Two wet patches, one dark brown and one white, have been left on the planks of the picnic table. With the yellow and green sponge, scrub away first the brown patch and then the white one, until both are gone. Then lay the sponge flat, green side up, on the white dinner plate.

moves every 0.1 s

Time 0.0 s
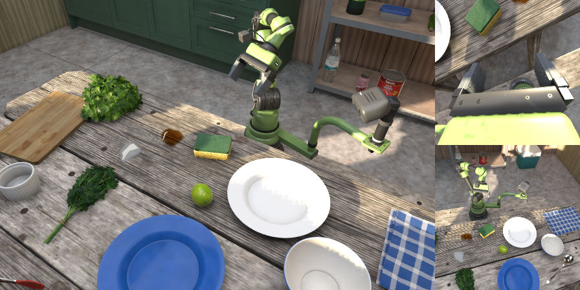C542 R520629452445572457435497576094

hold
R499500497500502500500
R496501493500504500500
R492502485500509500500
R488503478499514501500
R485503471499518501500
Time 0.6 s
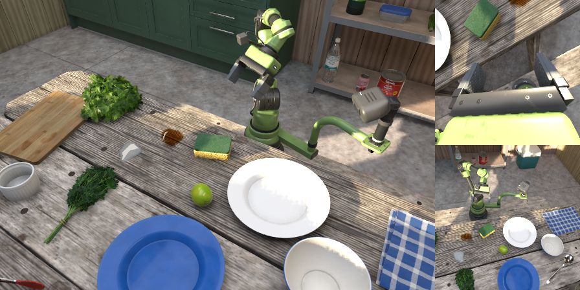C542 R518629448442572462442497581094

R483504466498521501500
R482504464498523501500
R481505463498523502500
R481505462499523502500
R481505462499524502500
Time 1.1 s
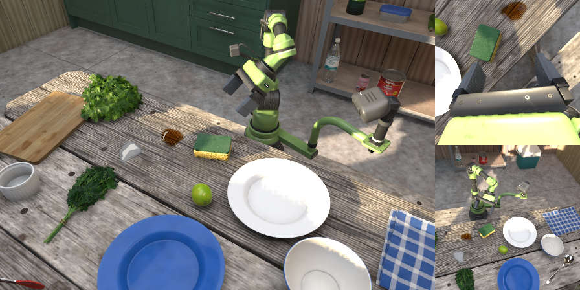C542 R511631434432570480470498595094

R482504462498524501500
R482504462498524501500
R483504463498523502500
R483504465499521502500
R486504471499518502500
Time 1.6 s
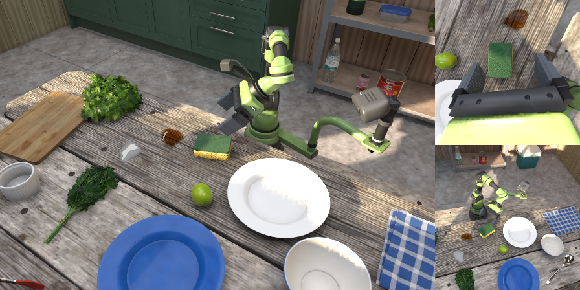C542 R504633419427569503503499600094

R489503477499514501500
R493502485499509501500
R496501492499505500500
hold
R500500499
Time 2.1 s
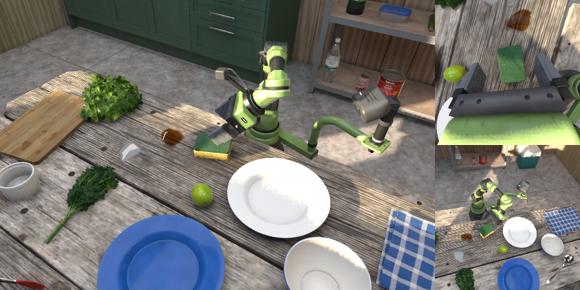C542 R501634413428568512516500599094

hold
hold
R498505501
R496511502
R492520503
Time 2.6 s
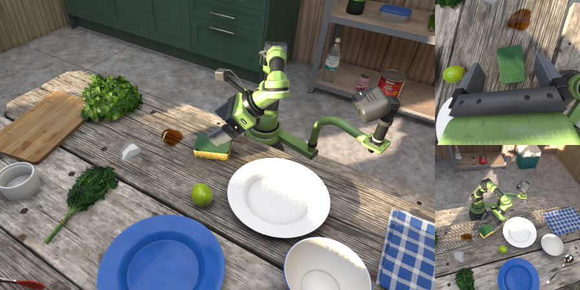C542 R500635413428568512516500599094

R490527504500499500500
R491531504
R492531504
R495527503
R496522502
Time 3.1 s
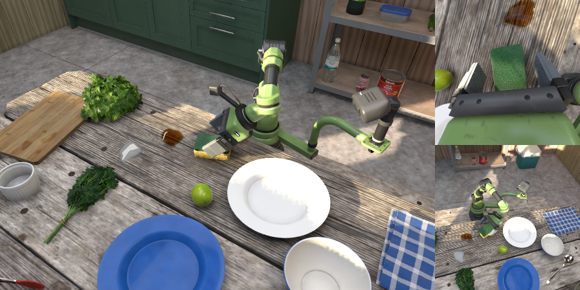C542 R497646415428568511515500599094

R498514501
hold
R500503500
R500501500500500500460
R500500500500500500460
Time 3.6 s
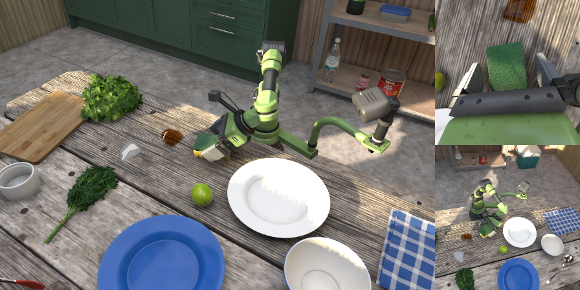C542 R496650415428568511515500599088

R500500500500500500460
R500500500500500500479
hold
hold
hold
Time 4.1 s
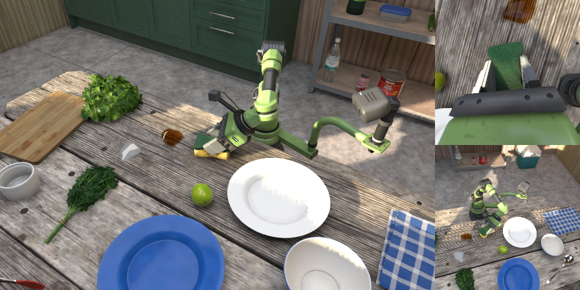C542 R496650415428568511515500599046

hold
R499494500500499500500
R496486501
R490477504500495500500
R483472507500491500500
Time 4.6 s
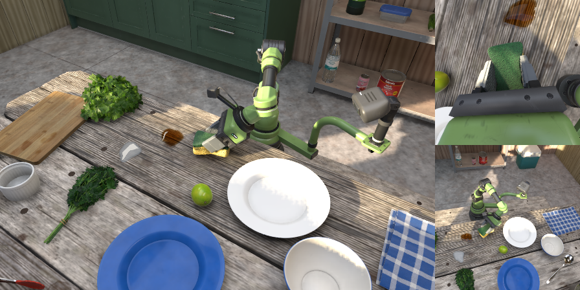C542 R495646415428568510514500599047

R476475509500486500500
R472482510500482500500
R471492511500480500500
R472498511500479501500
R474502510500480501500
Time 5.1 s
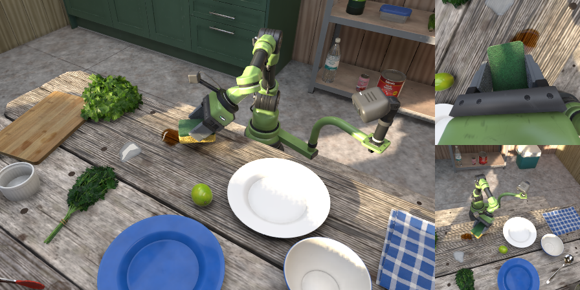C542 R485640419428569493490500599061

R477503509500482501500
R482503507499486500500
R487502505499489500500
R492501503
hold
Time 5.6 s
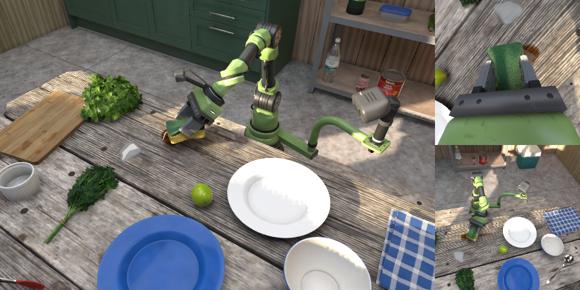C542 R477641422430568478470501596046

hold
hold
hold
R497505499
R494510498
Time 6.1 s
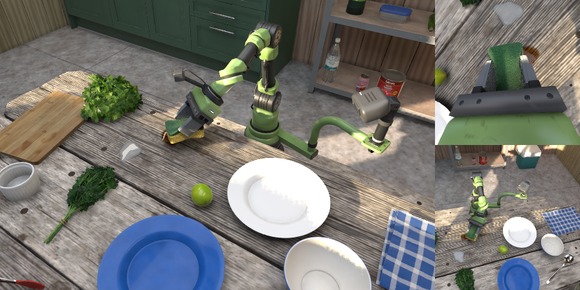C542 R477641422430568477470501595046

R490517496501501500500
R487521496501502500500
R487522497
R487521499500503500500
R482515503500504500500
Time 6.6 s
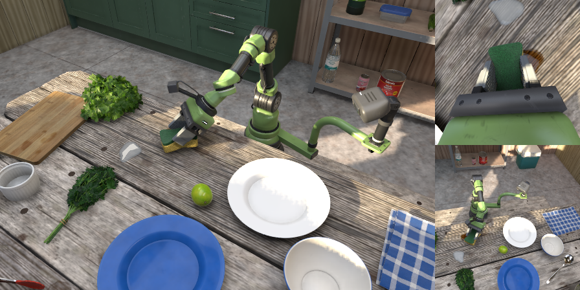C542 R472649421430568479472500596046

R475508508500507500500
R467504521500511500500
R465503534500514500500
R473502541500514500500
R486502540500512500500
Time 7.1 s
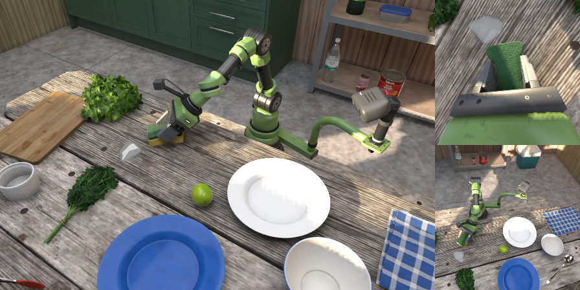C542 R461650429428568489485501599046

R503502525501505500500
R518502507501499500500
R528502485501492500500
R532501469501487500500
R527501461501486500500
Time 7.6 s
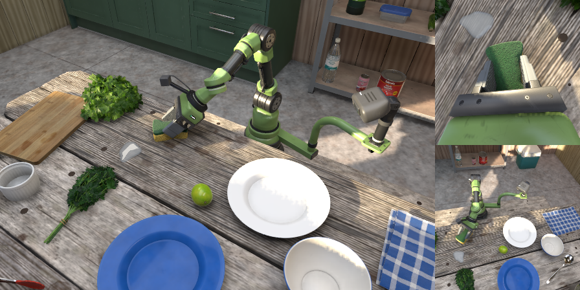C542 R467650431428568488483500599046

R517502463500489499500
R499502476500495499500
R483502493500502499500
R470501514500508500500
R466501531499513500500
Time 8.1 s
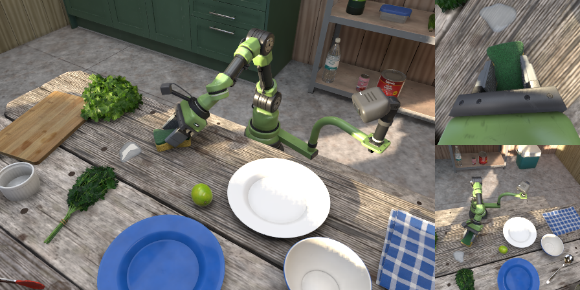C542 R466650423429568484478500598046

R473502540500513500500
R484500540500512500500
R492494528
R492486513
R486478500
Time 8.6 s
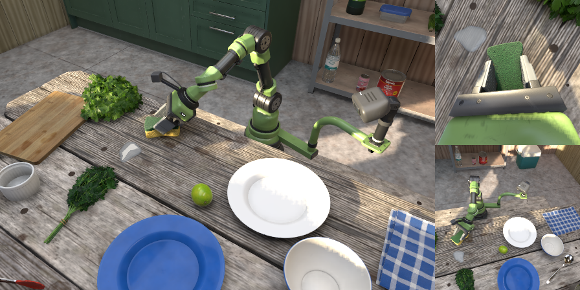C542 R459649436427568493491500600046

R477473491500499500500
R465476485500497500500
R456483482500496500500
R453492481500495500500
R456498483500495501500
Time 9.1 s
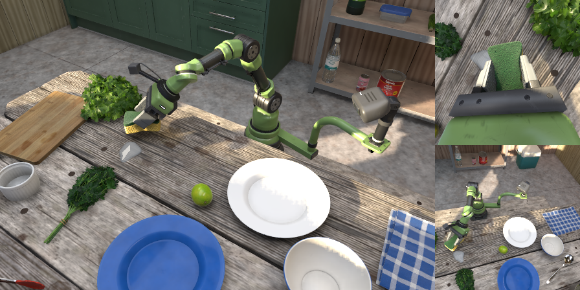C542 R446641430428569491488500599046

R464501486500496501500
R473501490500497501500
R484500494
R492500497
hold
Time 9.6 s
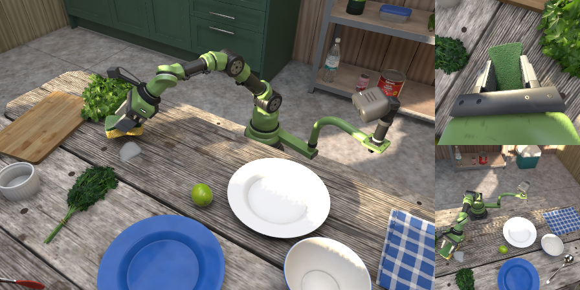C542 R435641427428568489484500599046

hold
hold
R498505497
R496510494500499500500
R494516491
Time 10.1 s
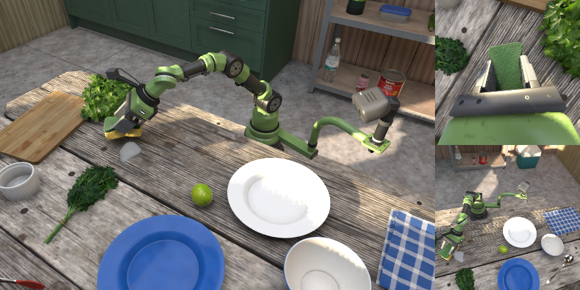C542 R434642426428568489484500599046

R493520488500498500500
R494522488
R495521488500498500500
R496515483500497500500
R498508476500496500500
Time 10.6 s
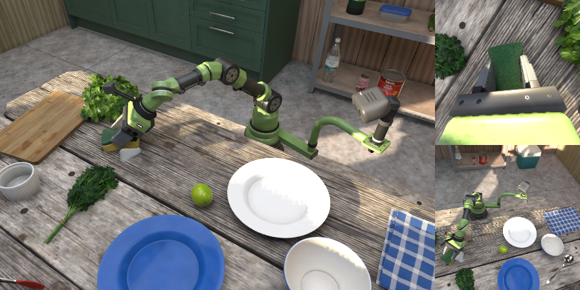C542 R432650421428568487482500598046

R507504467500493500500
R517503463500491500500
R525502468499491500500
R528502480499493499500
R522502498499497499500
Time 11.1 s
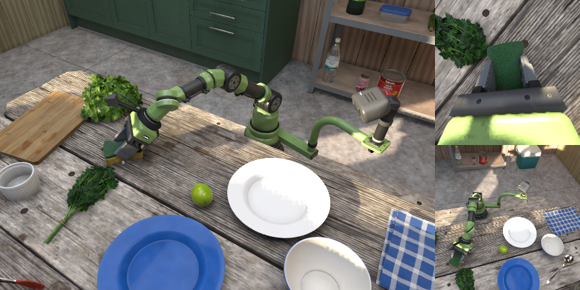C542 R438650409429568480472500596046

R513502515500501499500
R498502528500505499500
R486502535500508499500
R476502531500509499500
R473502521501507500500
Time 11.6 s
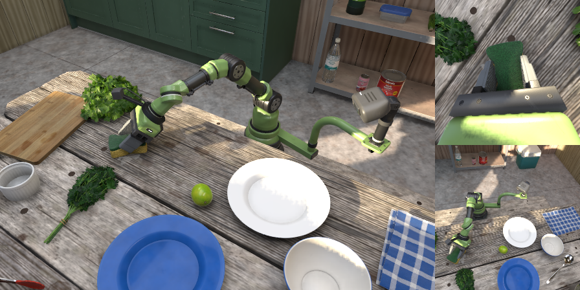C542 R437650418429568483477501597046

R478502503501503500500
R487502487501499500500
R501502473500495500500
R514502465500492500500
R524502469500492500500
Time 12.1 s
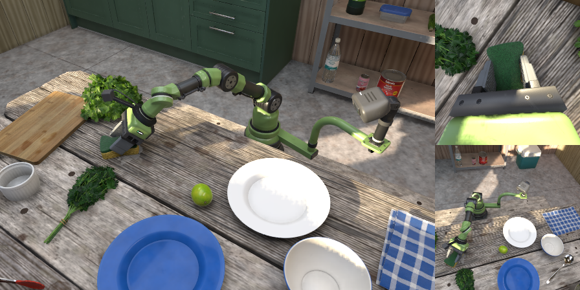C542 R434650414429568482476500597046

R529501479500493499500
R526495489
R521487495
R520476497500498500500
R523466497500497500500
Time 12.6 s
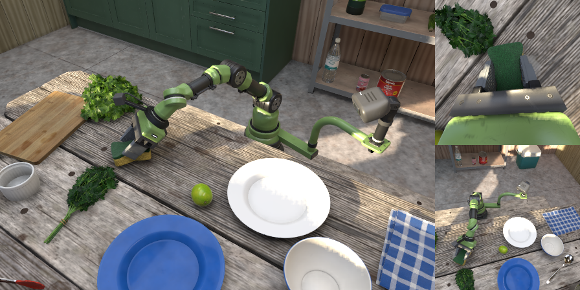C542 R443647408430568478470500595046

R531463491500495500500
R537464485500492500500
R539472479500490500500
R538480476500489500500
R531488478500490500500
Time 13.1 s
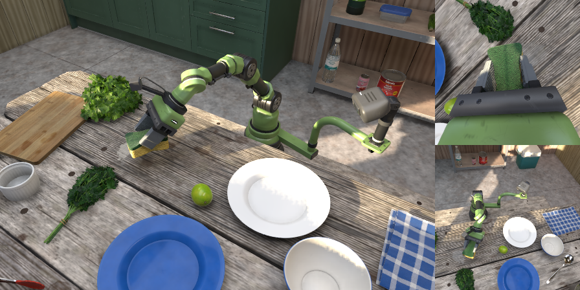C542 R457634402433568471460500592046

R524493483500492500500
R514496490500494500500
R507498495
hold
hold
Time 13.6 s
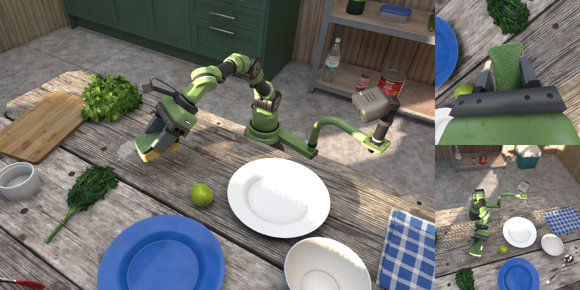C542 R463632397435568466453500588046

hold
R507500497500498500500
R517499493500496500500
R531498488500492500500
R543497484500489500500
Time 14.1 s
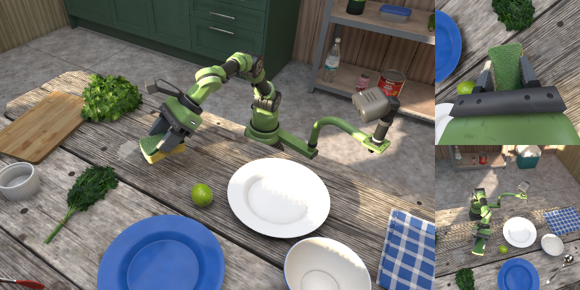C542 R468632396437568463449500586046

R554498480500486499500
R561498478500484499500
R565498477500483499500
R567498477500482500500
R568499478500482500500
